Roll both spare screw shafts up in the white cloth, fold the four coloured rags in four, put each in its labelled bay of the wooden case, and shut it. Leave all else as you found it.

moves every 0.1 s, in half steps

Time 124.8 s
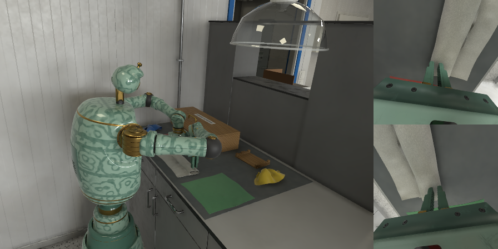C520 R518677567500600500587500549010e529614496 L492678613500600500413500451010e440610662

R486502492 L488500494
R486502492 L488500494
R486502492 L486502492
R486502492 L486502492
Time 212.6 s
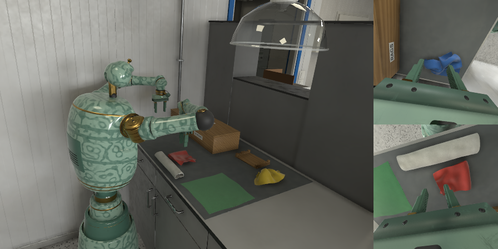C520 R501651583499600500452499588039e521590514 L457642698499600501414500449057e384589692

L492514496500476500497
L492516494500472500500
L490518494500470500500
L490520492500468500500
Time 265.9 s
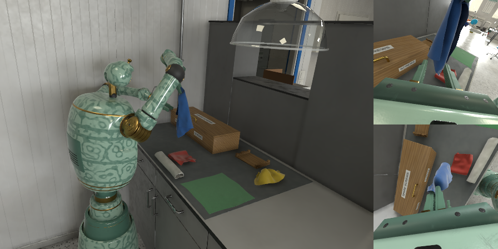C520 R494589632537593508455525414002e487549557 L478621646584532457454500411040e365604697

R500500500500514500500 L500498488498490500500
R500500500500512500500 L500498488500490500500
R498500498500508500500 L502498494500492500500
R498498498500506500500 L502496496
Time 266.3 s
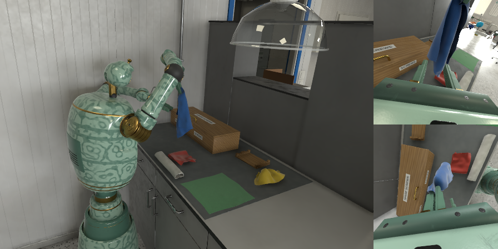C520 R494589632537593505448525419002e485549559 L479621644587531462460500408040e366603697

L500498498500498500500
hold
hold
hold
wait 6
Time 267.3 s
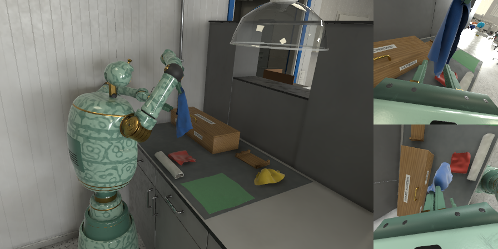C520 R494589632537593504447525419002e485549559 L479621644588531463461500408040e366604697

hold
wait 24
L504502496500498500500
L508504494500496500496
L514508492500492500500
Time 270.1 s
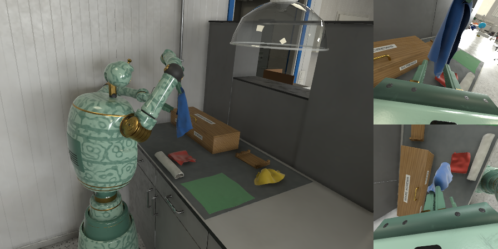C520 R494589632537593504447525419002e485549559 L480622644588531465463500407040e367605697

L520510490500490500494
L522510490500488500500
L524508490500488500500e534518498
L524506490e534512496
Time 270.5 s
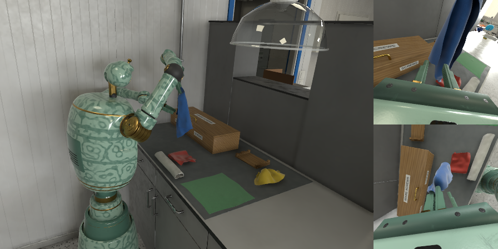C520 R494589632537593504447525419002e485549559 L485624641591531472471500404034e374610697

L524508492e530510496
L522508494e526510496
L518506494e522506496
L512502496e516504496
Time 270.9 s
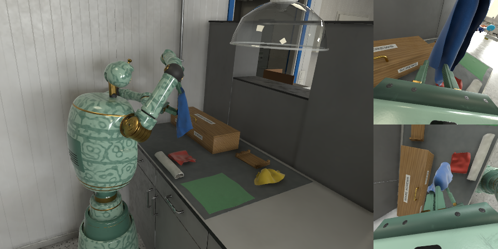C520 R494589632537593504447525419002e485549559 L490625640591531472471500404034e380611696

L508502496e510502498
L504500498e504500500
hold
hold
hold
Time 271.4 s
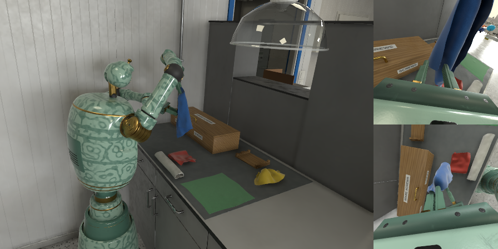C520 R494589632537593504447525419002e485549559 L491625640591531472471500404034e381612696

L498500498500500498482
hold
L500500500
hold
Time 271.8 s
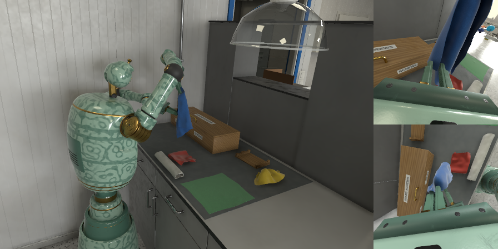C520 R494589632537593504447525419002e485549559 L491626640591531472471500404016e381612696

hold
L500498498500500500484
hold
hold
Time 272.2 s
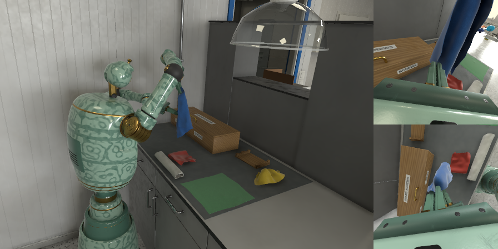C520 R494589632537593504447525419002e485549559 L491626640591531472471500404001e381612696

hold
hold
R500500498500496500500 L496498504500500502500
R502500498500490498500 L494498508500502504500
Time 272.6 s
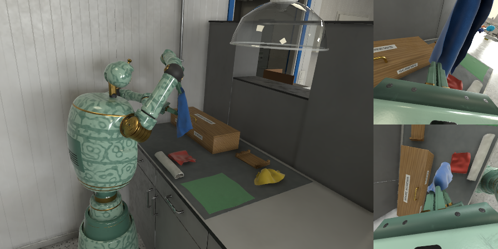C520 R494589632537593505448525419002e485549559 L491625640591531472471500404001e381612696

R502502498498484498500 L492500510502504506500
R502502500496480498500 L492500512504506508500
R502502500496478500500 L490498514504508508500e484452500
R502502498496476498500 L490498516504508508500e486452498
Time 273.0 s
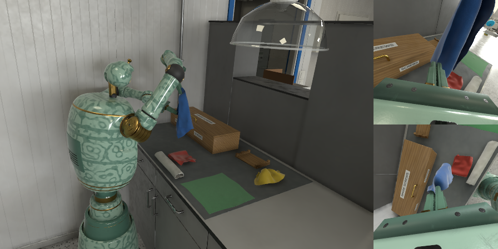C520 R494589632538592507458524412002e487549557 L489626643588536470468500405001e378605697

R502504498494474498500 L490498518504508510500
R504504498494474498500 L490498518504508510500
R504504500494474498500 L490496518504508510500
R502506500496474498500 L490496516504508508500
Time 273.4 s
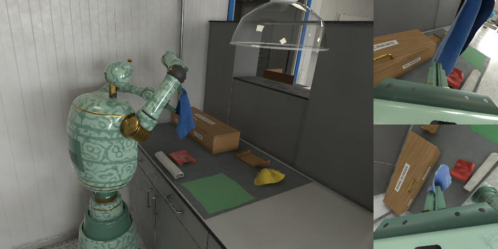C520 R495590632537592511476521405002e489550556 L487625647584542466462500407001e375597696

R502506500496474498500 L490496516504508508500e494478496
R504504500496474498500 L492496518504508510500
R502504500494474500500 L492496516504508510500
R502506500494474500500 L490498514504508510500
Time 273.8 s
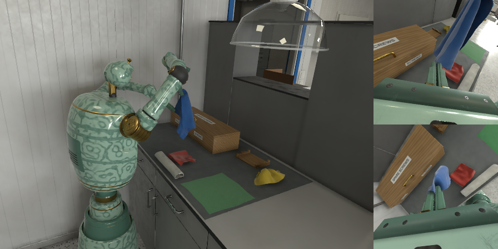C520 R496592632536592515497517401002e491550554 L485625651578549462456500410001e374594696

R502506500496474498500 L490496516504508508500
R502506500496474498500 L492496516504508508500
R502506500496474498500 L492496516504508510500
R502506502494474498500 L492496514506508510500
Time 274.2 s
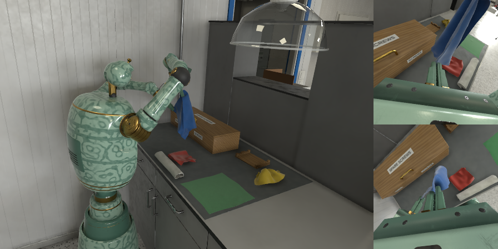C520 R497593633534592518517513402002e494552552 L483624655573555459451500413001e373595696

R502506502494474498500 L492496514508508510500
R500506502494476500500 L492496516510508508500
R500508500494476500500 L494496516510506510500
R502508502492474498500 L494494516510506510500
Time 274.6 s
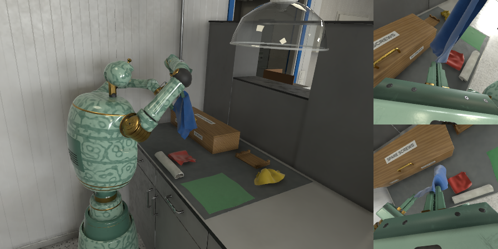C520 R497595633531593520532509406002e496553552 L482623658567562459446502416001e375593695

R504508502492474498500 L494494518510508510500
R502508502492476500500 L492494516510508510500
R502510500494476500500 L494494516512508510500
R502510500494474498500 L494494516512508510500
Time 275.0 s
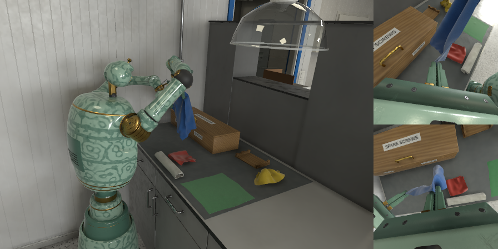C520 R498597634528594520550503413002e497554552 L481622662560569460442504419001e377590694

R502510500492474498500 L494492516510508510500
R502512502492474500500 L494492518510508508500
R502512502494476500500 L496492518510506508500
R502510502494476500500 L496492516512508510500
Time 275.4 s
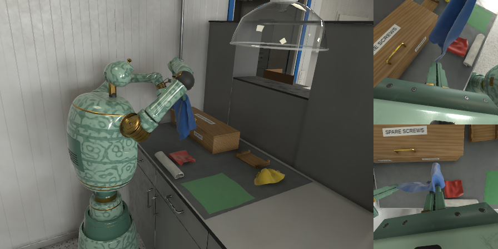C520 R498600634525595520566498424002e499556552 L480621666553576463437506423001e379586693

R502510500492474498500 L496492514512508510500
R502510500492474498500 L494492516512508510500
R502510502492474500500 L494492516510508510500
R504510502492476500500 L494494516510506510500
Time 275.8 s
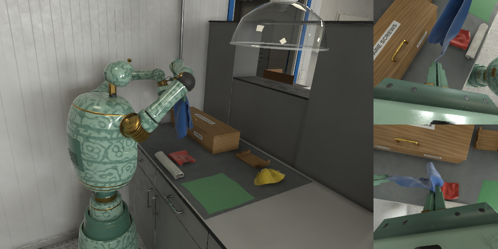C520 R499602634522596519579494438002e500557553 L479619669545583466432508427001e383582691

R502512500494476498500 L496494514512506510500
R502510500494474498500 L496492514512508510500
R502508500492474500500 L496492512510508510500
R502508500492476500500 L496494514510508508500
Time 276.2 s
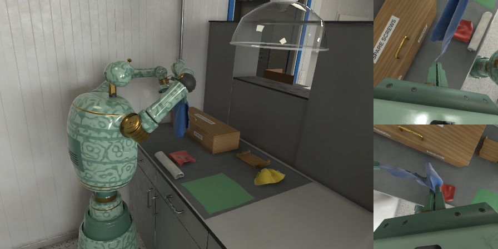C520 R500605635519597517590490457002e501559554 L478618673536589471427508432001e386579688

R502510502494476498500 L494494514512506508500
R502508500494474498500 L494494512512506508500
R502508500494474500500 L496492512512506506500
R502508500494474500500 L496494512512504506500
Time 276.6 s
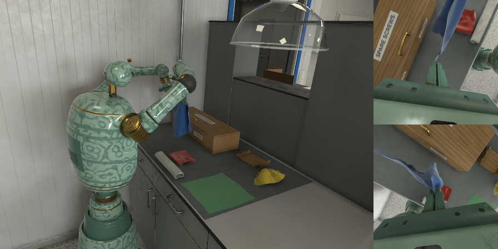C520 R500607635517597516596488475002e501560555 L477616676530593478423509436001e389575686

R502508502494474498500 L496494514512504506500
R500506502494476498500 L496494512512506506500
R500506502494476498500 L496494512512504506500
R500506502494474500500 L496494512512504506500
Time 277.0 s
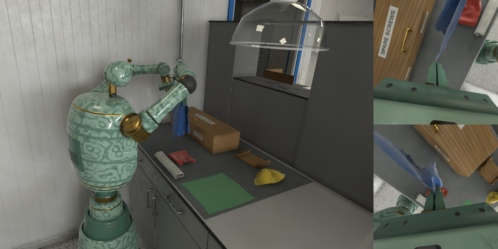C520 R501608636515598514599486492002e502561556 L476616679526595484421511439001e391573684

R502508502492474500500 L496494512512506506500
R502508502492474498500 L496496512512506506500
R500506502494474498500 L496496512512504506500
R500506502494476498500 L496494510512504506500
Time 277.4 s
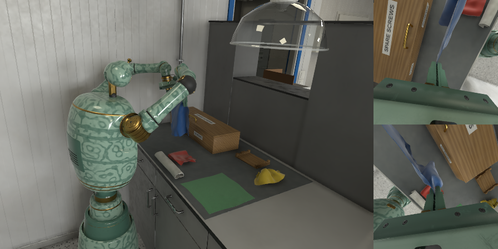C520 R501610637513598511598485514002e501562558 L476615682521598492418513444001e393570681

R500506500494476500500 L496494510512504506500
R500506502494474500500 L498494510512506506500
R502506502494474498500 L498494510512506506500
R502506502494474498500 L496496510512504506500
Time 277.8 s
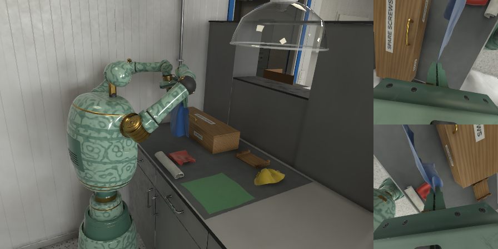C520 R502612637512599509593485533002e501562560 L475614684516599500416514448001e395568679

R500504502494478500500 L496496508510504506500
R500504502496482500500 L498496506510504504500
R500502500496486498500 L498498506508502504500
R500502500498490498500 L498498504
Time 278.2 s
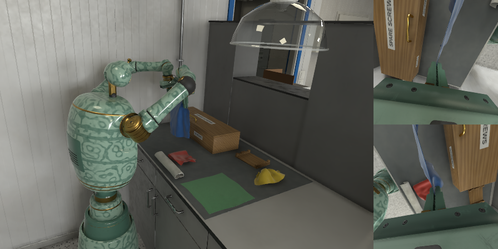C520 R502613638512599507588486545002e501563562 L475613686513599506414515451001e396566677

hold
L498498500502502500500
hold
L500498498500500500500
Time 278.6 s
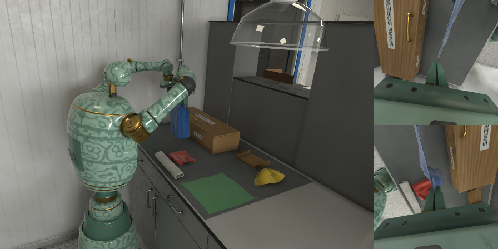C520 R502613638512599507587486548002e501563562 L475613686513599508414515452001e396566677

hold
hold
L498500500
hold
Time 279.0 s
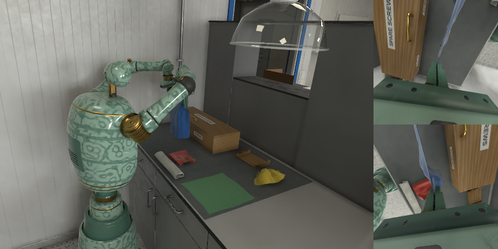C520 R502613638512599507587486548002e501563562 L475613686512599507414514451001e396566677

hold
hold
hold
hold
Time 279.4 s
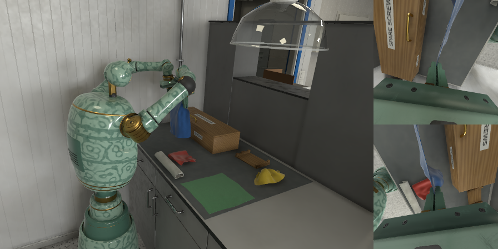C520 R502613638512599507587486548002e501563562 L475613686513599507414514451001e396566677

hold
hold
hold
R512498508 L512500508
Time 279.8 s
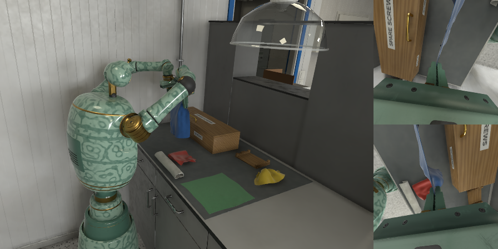C520 R502613638512599507587486548002e501563562 L475613686513599507414514451001e396566677

R526500516 L526500516
R538502524 L538506524
R542504526 L542508526
R534506522 L534512522
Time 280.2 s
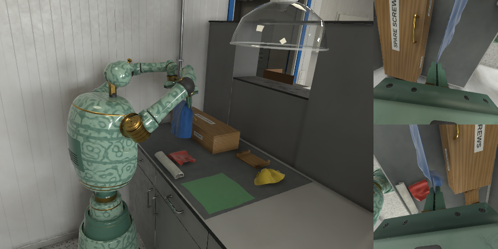C520 R509614642512599507587487548002e500566566 L482614691512599507414514451001e405569674

R522510516 L522514516502502500500
R504518504 L504522504
R490528494500498500500 L490530494
R478536486 L478540488
